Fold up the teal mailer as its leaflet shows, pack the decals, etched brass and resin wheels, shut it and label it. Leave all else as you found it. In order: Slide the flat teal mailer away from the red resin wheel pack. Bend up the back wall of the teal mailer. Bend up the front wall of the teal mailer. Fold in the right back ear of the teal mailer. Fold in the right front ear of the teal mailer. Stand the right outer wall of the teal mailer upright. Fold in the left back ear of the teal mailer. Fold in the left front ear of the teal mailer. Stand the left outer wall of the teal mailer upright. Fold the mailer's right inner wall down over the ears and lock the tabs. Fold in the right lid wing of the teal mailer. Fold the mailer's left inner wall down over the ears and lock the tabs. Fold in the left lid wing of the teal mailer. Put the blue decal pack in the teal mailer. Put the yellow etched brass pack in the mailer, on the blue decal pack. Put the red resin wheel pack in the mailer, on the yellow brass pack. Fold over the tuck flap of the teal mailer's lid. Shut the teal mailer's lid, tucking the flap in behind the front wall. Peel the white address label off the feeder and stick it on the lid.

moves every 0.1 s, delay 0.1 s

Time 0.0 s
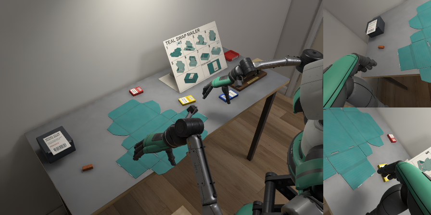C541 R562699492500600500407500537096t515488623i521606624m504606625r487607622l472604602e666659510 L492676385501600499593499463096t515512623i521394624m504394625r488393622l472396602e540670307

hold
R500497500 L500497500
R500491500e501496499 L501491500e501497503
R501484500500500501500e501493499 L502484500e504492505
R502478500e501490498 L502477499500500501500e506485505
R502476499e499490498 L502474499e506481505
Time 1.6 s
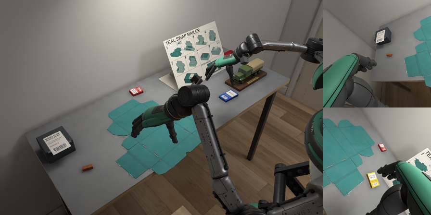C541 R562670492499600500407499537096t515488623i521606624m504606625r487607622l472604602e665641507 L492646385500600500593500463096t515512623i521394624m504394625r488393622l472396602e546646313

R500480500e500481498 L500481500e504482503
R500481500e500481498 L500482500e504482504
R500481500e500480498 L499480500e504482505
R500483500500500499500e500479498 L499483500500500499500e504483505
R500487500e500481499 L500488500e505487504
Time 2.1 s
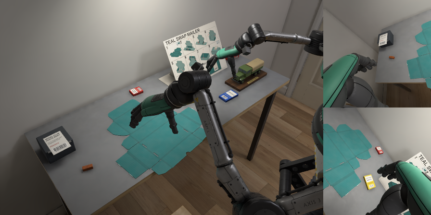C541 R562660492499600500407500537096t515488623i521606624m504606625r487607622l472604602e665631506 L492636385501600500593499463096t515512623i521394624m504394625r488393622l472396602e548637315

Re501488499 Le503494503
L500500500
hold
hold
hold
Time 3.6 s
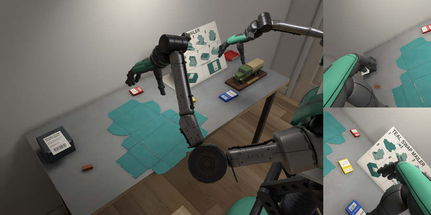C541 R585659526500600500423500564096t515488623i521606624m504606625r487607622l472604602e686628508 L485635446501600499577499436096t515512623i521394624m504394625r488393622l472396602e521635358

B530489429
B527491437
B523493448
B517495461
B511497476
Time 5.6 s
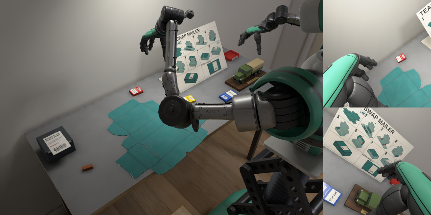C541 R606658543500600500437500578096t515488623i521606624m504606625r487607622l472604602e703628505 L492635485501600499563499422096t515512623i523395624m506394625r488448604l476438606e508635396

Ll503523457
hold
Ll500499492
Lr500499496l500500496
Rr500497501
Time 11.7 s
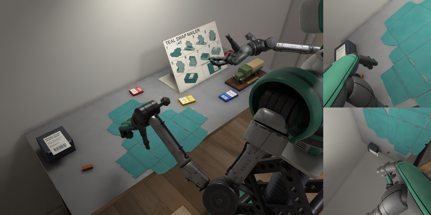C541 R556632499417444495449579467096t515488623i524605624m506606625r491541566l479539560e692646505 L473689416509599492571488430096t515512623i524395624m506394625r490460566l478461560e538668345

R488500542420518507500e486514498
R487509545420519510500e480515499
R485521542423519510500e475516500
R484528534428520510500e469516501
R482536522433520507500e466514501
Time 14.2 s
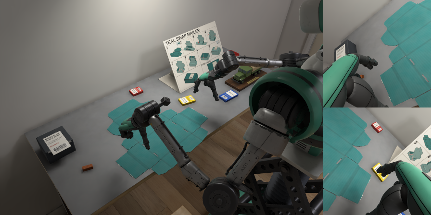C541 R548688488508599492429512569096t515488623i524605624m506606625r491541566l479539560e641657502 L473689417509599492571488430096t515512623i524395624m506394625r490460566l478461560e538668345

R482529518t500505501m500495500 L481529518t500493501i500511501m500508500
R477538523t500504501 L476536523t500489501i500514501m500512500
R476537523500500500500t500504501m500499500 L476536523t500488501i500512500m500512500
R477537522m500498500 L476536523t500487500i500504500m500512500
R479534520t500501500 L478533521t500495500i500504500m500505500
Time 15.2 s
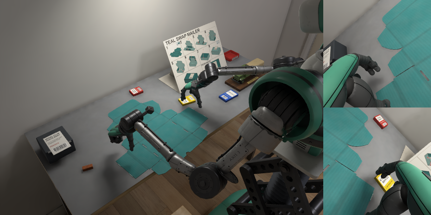C541 R534711502509599492429512570092t515493624i524600625m506601625r491540566l479539560e633659497 L459711430509599492571488430059t515488625i524415626m506414625r490460565l479461559e531669359

R499501499 L499502499t500505500i500499500m500499500r500500501l500500501
R496510497499499499500 L497511495499500499500
R492518494498499498500 L496520491498499498500
R492521493498499498500 L496524491
R494520494 L497522493499499499500
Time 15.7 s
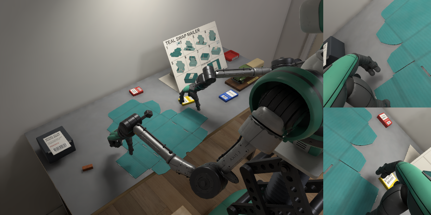C541 R532717500511599489429515569092t515493624i524600625m506601625r491540566l479539560e630660494 L458718428511599490571485431063t515491625i524414626m506414625r490460566l479461560e532670359

R498517497e495501496 L499519496
R500514499500500500500 L500515498
R501508501 L501509499
hold
L500499500500500500500
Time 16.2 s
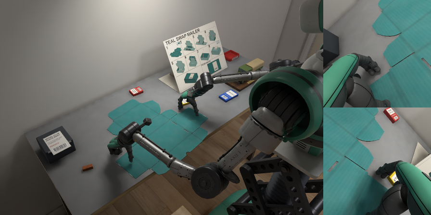C541 R531723499511599489429516568092t515493624i524600625m506601625r491540566l479539560e628660492 L458725426511599489571485432063t515492625i524414626m506414625r490460566l479461560e533671360

L500499500
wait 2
R500500500 L500500500
R500501500 L500501500
R500502499 L500502500
R500503499 L500503500
R500503500 L500503500
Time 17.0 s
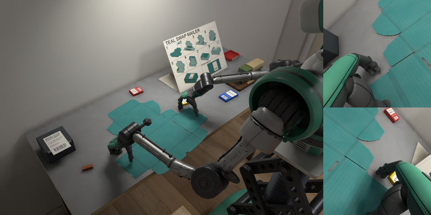C541 R531724499511599489429515568092t515493624i524600625m506600625r491540566l479539560e628661492 L457725426511599489571485432063t515492625i524414626m506414625r490460566l479461560e533671360

R500503500m501500500 L501503500
Lm501500500
R500503500
L500503500i500499500
hold
Rm501501501
R502503499 L502503499
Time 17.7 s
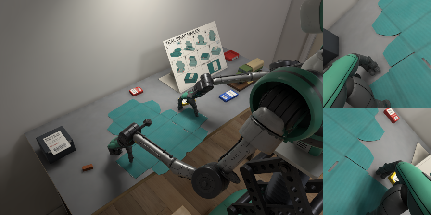C541 R531724499510599490429514569092t515493624i524600625m506600625r491540566l479539560e628661492 L457726426510599490572486432062t515492625i524415625m507414625r490460566l479461560e533671360

R505503497 L505503496
R510503493m501501501 L508503493
R513503489 L510503491499501499500
R515503486499502498500 L510503490499502499500
R516503484499503498500m500495501 L509503490499503499500
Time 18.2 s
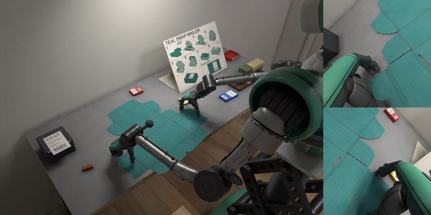C541 R534724496510599490429514569094t515493624i524601625m507605625r491540566l479539560e632663492 L460726424510599490571486431064t515492625i524411625m507414625r490460566l479461560e535671356

R516503483498503499500m499494501 L508503491499503499500i500503500m499500500
R517503483498503499500i500499500m499494500 L508503491498503499500i500504500
R518503482499504498500m499494500 L509503490498504499500
R518503481499504498500m499494500 L509503490499504499500i500504500
R517502481499504499500 L509503490499504499500
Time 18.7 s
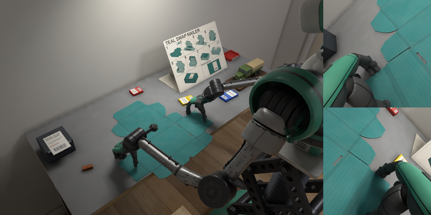C541 R542724488510599490433514573092t515493624i524601625m506600625r491540566l479539560e639667492 L464726420509599489567486427064t515492625i524413625m506414625r490460566l479461560e538671351

R516502483499503499500m500497501 L508503491499503499500i500504500
R514503485499503499500 L507503492499503499500
R512503487 L507503493
R509503490m500498501 L505503495499502499500i500501500m501501501
R505503495499501498500 L503503497
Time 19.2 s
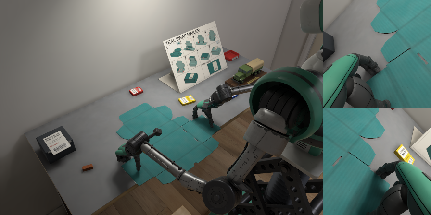C541 R549724480509599489436514576092t515493624i524600625m506600625r491540566l479539560e643669490 L467726416509599489564486424063t515492625i524416625m506413625r490460566l479461560e540670347

R502503498 Li500499500m501502501
Rm500497501 Li500498501
R501503499498500499500
Li500499500m500502501
Li500499500
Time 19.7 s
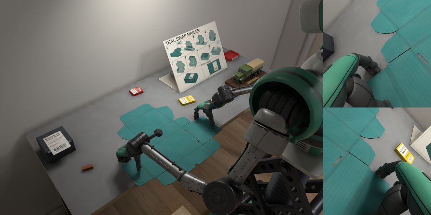C541 R549724479509599489437514576092t515493624i524600625m506600625r491540566l479539560e643669490 L467725416509599489563486423063t515492625i523415626m507414626r490460566l479461560e540670347

R499499500499500499500 L500498502i500499499m500502500
R495490503500499500500 L498489507500501499500
R491484501501498502500m500498500 L494480515501502500500m500501500
R490483495501498504500m500502499 L492477522500503500500m500499500
R490488484500499505500 L489480530499503500500
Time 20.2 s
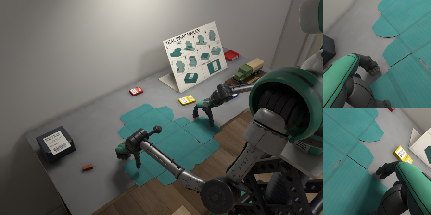C541 R546719479507599490435512575091t515493624i524600625m506598626r491540566l479539560e641669490 L466719422509599489561486422062t515492625i524414625m506416626r490460566l479461560e536669350

R490494472500500508500 L486483539498502498500
R490500461500500510500e496508487 L484484546497502497500
R491504454500501511500 L482485550496502497500
R491505452499501511500 L482486552496501497500
R491506450499501512500 L482486553496501497500
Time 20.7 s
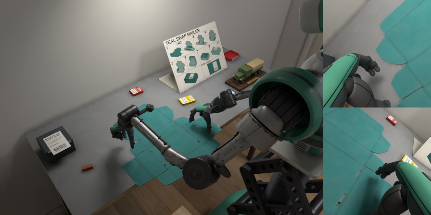C541 R541719462492599491435502576092t515493624i524600625m506600625r491540566l479539560e639673483 L458712442512598483557479421063t515492625i524414625m506415626r490460566l479461560e523664374

R491506451499501512500 L482485552496502497500
R491506452499501512500e493509475 L482485551496502498500
R492504461499501510500 L486487542497501499500
R496502479 L493493523
L498498506500500500500
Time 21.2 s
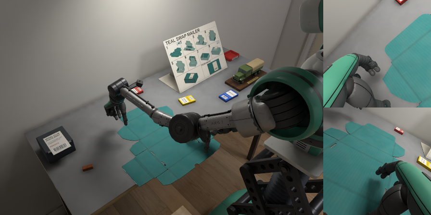C541 R535721440473596490437490577092t515493624i524600625m506600625r491540566l479539560e636677472 L451706466517595476554470421063t515492625i524414625m506415626r490460566l479461560e516649402

hold
hold
hold
hold
hold
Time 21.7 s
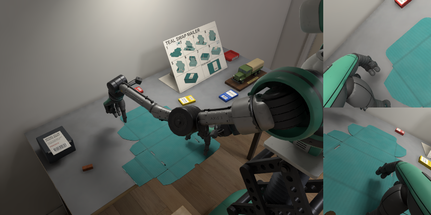C541 R535721439473596490437490577092t515493624i524600625m506600625r491540566l479539560e636677472 L450706466517596476554471421063t515492625i524414625m506415626r490460566l479461560e516649402

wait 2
R501505500501500501500
R501510500503500502500
R501512499504500503500
R500508498505500505500
R501505498507500507500
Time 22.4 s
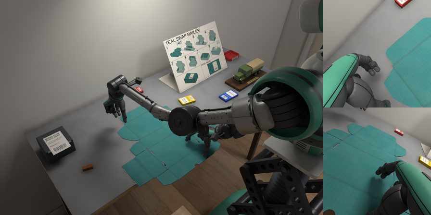C541 R535725439469595495437484576092t515493624i524600625m506600625r491540566l479539560e637678470 L450705466517596476554471421063t515492625i524414625m506415626r490460566l479461560e516649402

R502504498508500507500
R502504498509500507500
R502504498509500507500
R502503498509500508500
R502503498508500507500t499501501e499500498
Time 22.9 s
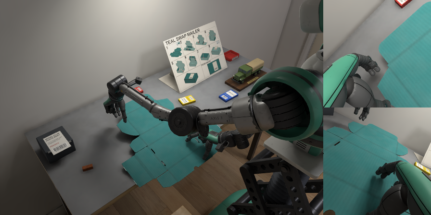C541 R536727439458591508440466573092t516493624i524600625m506600625r491540566l479539560e638679468 L450705466517596476554471421063t515492625i524414625m506415626r490460566l479461560e516649402

R501502498505500505500
hold
R500500500
hold
L501501500
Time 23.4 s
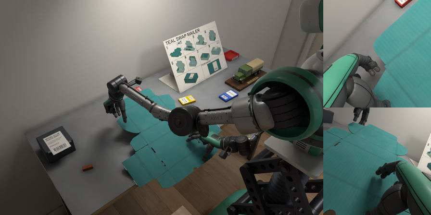C541 R536727439453587513442459570091t515494625i524600625m506600625r491540566l479539560e638679468 L450705466517596476554471421063t515492625i524414625m506415626r490460566l479461560e516649402

L502506496
L503512492
L505513490
L507511489500501500500
Rt500500499 L509508489
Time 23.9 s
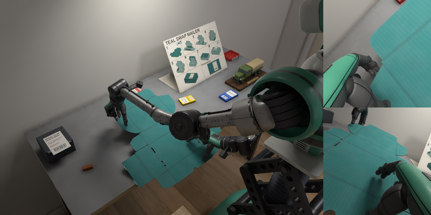C541 R536727439453587513442459570091t515493625i524600625m506600625r491540566l479539560e638679468 L452710462517596476554471421063t515492625i524414625m506415626r490460566l479461560e518654397

L509505489
R500499501497500497500 L506502493
R499499502494500495500
R498498502493500493500 L501500500
R499498503492500493500
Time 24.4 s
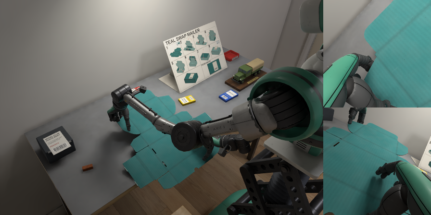C541 R536727439457590508440465572091t515493624i524600625m506600625r491540566l479539560e638679469 L455712459516596476554471421063t515492625i523414625m506415626r490460566l479461560e519657393

R499498502492500493500t500500501 L501499499
R499499502492500493500
R498498502492500493500 L501499499i500500501
R499499502492500493500
R499501502492500493500e496497505 L500499500i500501501
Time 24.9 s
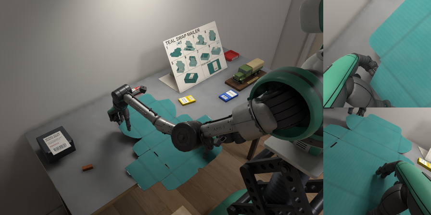C541 R535726440470595494437485576092t515493625i524600625m507600625r491540566l479539560e637678470 L455712459517596476554471421064t515492625i523412626m506415626r490460566l479461560e519657392

R498502502491500493500 L500499500i500503500
R498503502491500493500 L501498499
R499504502492500493500m500500501 Li501503500
R500506501494500494500m500500502 Li501502500
Rm499500502
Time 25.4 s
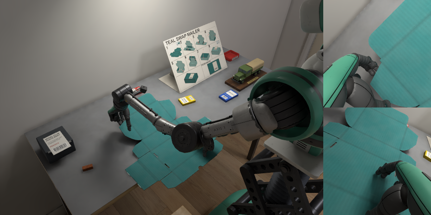C541 R535725440478596483437500577092t515493625i524600625m507600624r491540566l479539560e636677471 L456711459517596476554471421063t515492625i524414626m506415626r490460566l479461560e519658392

R500507500498499498500
Rm499500502
hold
Li500502500
R501509500m500501502
R501510500m500502502
R501511499 Li500503500
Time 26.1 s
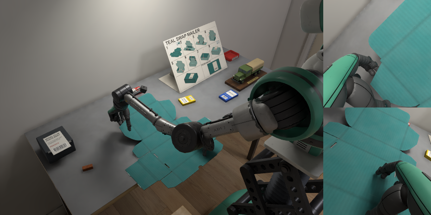C541 R535725440478596482436500577091t515494625i524600625m506599625r491540566l479539560e636677472 L456711459516596476554471421063t515492625i524414626m506415626r490460566l479461560e519658392

R501512499 Li500503499
hold
Rm499503502 L499501501500500500500
Li500501500
hold
L499500499
Rm499503503 L502499496500499500500
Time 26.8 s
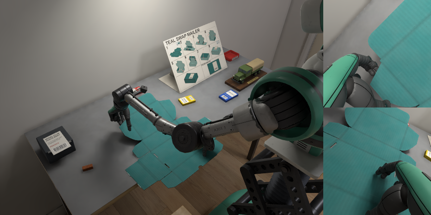C541 R535725440478596483437499577091t515494625i524600625m506599625r491540566l479539560e636677471 L456711459516596476554471421063t515492625i523415625m506415626r490460566l479461560e519658392

Rm500504503 L505497491500498500500
L507494488
R501512500 L508491488501499500500
L509487488i501505501
Rm499505501 L509483487502500500500i501506501
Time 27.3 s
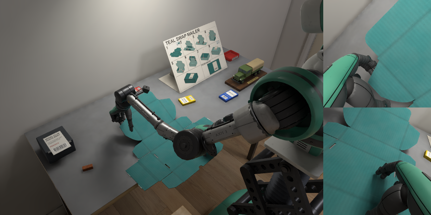C541 R535725440477596483437499577091t515494625i524600625m507599626r491540566l479539560e636677471 L459707454516596478556473422064t515492625i523411625m506415626r490460566l479461560e520661383

Rm499506501 L510481486503500500500
L512481483503500499500i500507501
L515481480505500500500i500507501
Rm499507500 L518482477507500500500i500508501
L521485473509501500500i500508500
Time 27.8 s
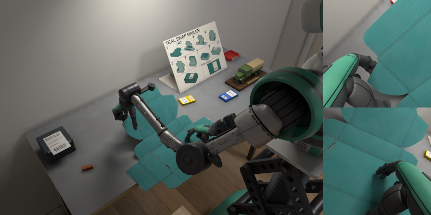C541 R535725440477596483437499577091t515494625i524600625m507599626r491540566l479539560e636677471 L466696445514598487558481420063t515492625i524414626m506415626r490460566l479461560e523664369

L522487470511503501500
Rm499507501 L522491469512505501500e529512460
L522495468512508501500t500503500i500499500m500497500
L520500469511510501500t500506500i500494501m500493500
L517503470511513500500i500492500
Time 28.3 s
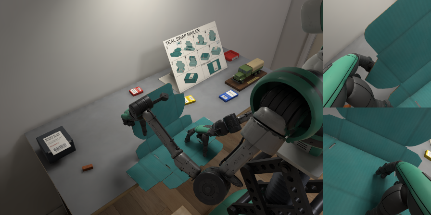C541 R535725440478596483436499577091t515494625i524600625m507600625r491540566l479539560e636677471 L477691432512599505551498414064t515493625i524416626m506413626r490460566l479461560e538670349

Rm498507501 L514506472510515499500t500504500i500494500
L512508473509517499500t500503500i500495500m500498500
L511511474507517499500t500506500i499493500m500495500
L511513475506517498500i499494500
L512516475505518498500
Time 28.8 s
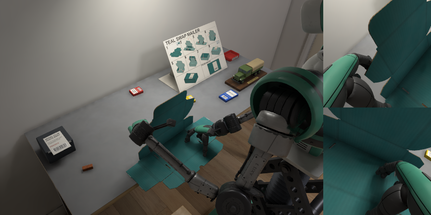C541 R535725440478596483436499577092t515494625i524600625m506600625r491540566l479539560e636677471 L485694418515597517525513404083t515501625i524402625m507405626r490460566l479461560e548671341

L511517476505518498500
L511518476504518498500
Rm499507502 L510518478503517498500i501504500
L506512486502511499500i501505500
L499504497500504499500i501506500
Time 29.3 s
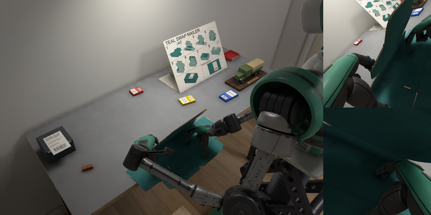C541 R535725440478596483436499577092t515494625i524600625m506600625r491540566l479539560e636677471 L491702405524595520496521402088t515503625i523399625m507403626r490460566l479461560e549670338

L489492513497496500500
L480483526495490501500i500504501
L474481532495488502500
L472484531495488502500
L470489527496490501500
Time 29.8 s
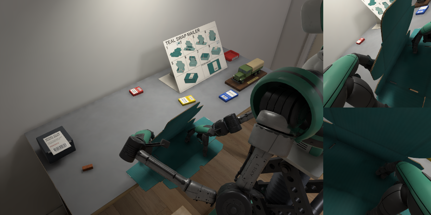C541 R535725440477596483436499577091t515494625i524600625m506600626r491540566l479539560e636677471 L484696414520596517507516401085t515504625i524404625m507403626r490460566l479461560e541668343

Rm498507500 L469492523497492500500t500498500m500502500
L466495516498492501500t500492500m500508500
L463496508498492501500t500494500m500502500
L461495499499492502500t500490501i500507501m500504500r500500499l500500499
R500510502m499507501 L462495492499491503500t501479500i499515501m500509499r500500497l500500497
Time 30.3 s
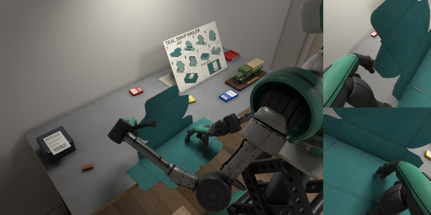C541 R535725440478596483436499577092t515494625i524600625m506600625r491540566l479539560e636677471 L465691422516598514522511403075t515496625i524406626m507408626r490460566l479461560e529664350

R501500503 L478500486498489504500t501467497i499520500m499517498l501500497
R502490505498499497500t500501500i500496500m500500501 L496505485497489504500t502463492i499521498m499520496r500500497
R506481511501498499500t500507500i500491500m500490500 L504505490498492503500t499511499i501494499m500500501r500500503l500500502
R512476517505497502500t500510499i500488500m501489499e510494520 L503501496499497501500t499518502i501493500m501499502
R519478526509495504500t500510499i500488500m500490499e518493528 Lt498520503i501496500
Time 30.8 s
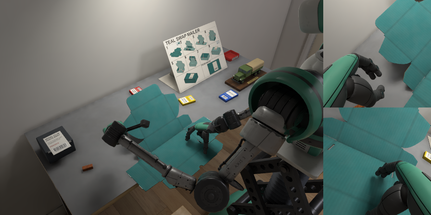C541 R537720443479596483435499576083t515498625i524594625m506597626r491540566l479539560e638676476 L460692417509599513535509407035t516472623i523422626m506423624r491460564l479461558e532664347

R523481534512493505500t500509499i500488500m500490499e526491533
R527483540514492505500t500512500i500495500m500488500e534489535
R528483542516492506500t500507500i500495500m500488500e538484535
R529483542516492506500t500505500i500496500m500495500e540481533
R528484539514493506500t500504500m500495500e540480529
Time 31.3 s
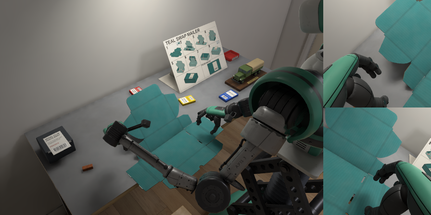C541 R549710462471596504427475564054t515512624i524581625m506581625r491540566l479539560e656669493 L460692417510599513535509407047t515484624i524422625m507422626r490460566l479461559e532664347

R518490525509495504500t500504500m500499500 L501500500
Rt501514499i499494499m500493499r500500498l500501498
Rt500501500i500499500m500499500r499500500l500501500
Ri500501500l500500501
Rr500500501l500499501
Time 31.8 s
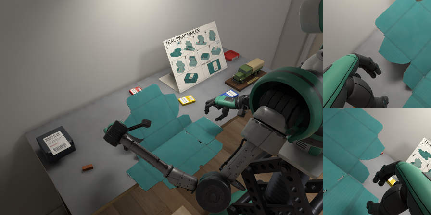C541 R555706471466593512425466556040t515521624i523575625m506576625r490540565l479540559e662666498 L460692417510599513535509407047t515484624i524422625m507422626r490460566l479461559e532664346

hold
B498499505
B493497518
B487494536
R502499499 B481490552
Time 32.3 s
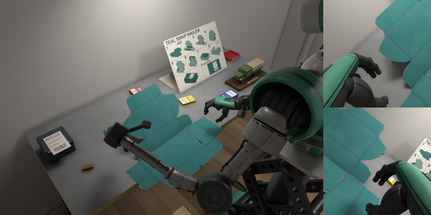C541 R554706468466594511423466554047t515516624i524578625m506578625r490540566l479539560e660666498 L461693411510599513538508408047t515484624i524422625m507422626r490460566l479461559e538664341

B477488562
B476488563
B479490556
B485493542
B492496523
